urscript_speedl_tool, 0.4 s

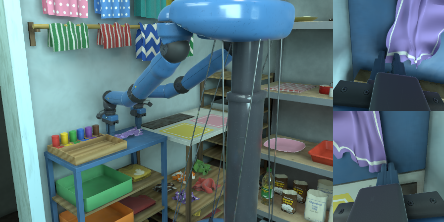R -183 572 1900, -3 100 3, -73 -4 68, 2. L -331 572 1744, -4 100 3, 73 5 -68, 18. Base. Camera 1323, 0 24 97, 100 1 0

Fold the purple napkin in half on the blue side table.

speedl(in_tool([0.000, 0.001, 0.001, -0.01, 0.02, 0.00]), a=5) # right
rq_move(254) # right
speedl(in_tool([0.005, 0.001, -0.019, 0.02, -0.01, 0.00]), a=5) # left
rq_move(207) # left
set_base([0.000, 0.000, 0.000])
